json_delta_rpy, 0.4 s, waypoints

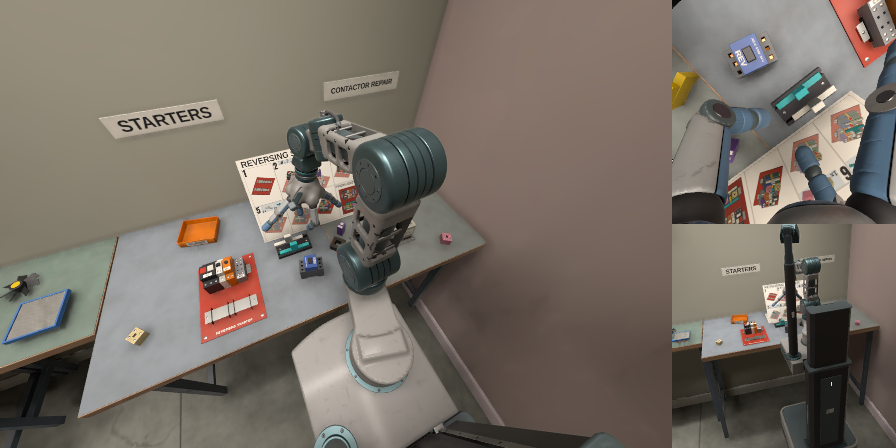R 467 39 160, -2 14 -99, 99 12 0, 45, tips 0 -33 157, 124 0 138, 0 32 157, -123 0 138. Base. Camera 10 133 697, 58 -25 -78, -40 -92 0

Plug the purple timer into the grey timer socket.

{"arm": {"position": {"x": 2.1, "y": -36.4, "z": -19.6}, "rotation": {"roll": 1.4, "pitch": -0.3, "yaw": -16.4}, "grip": 0.27, "thumb": {"thumb_x": 0.0, "thumb_y": 0.4, "thumb_z": 0.4}, "index": {"index_x": 0.3, "index_y": 0.0, "index_z": -0.4}, "middle": {"middle_x": 0.0, "middle_y": 0.8, "middle_z": 0.4}, "ring": {"ring_x": -0.3, "ring_y": 0.0, "ring_z": -0.1}}}
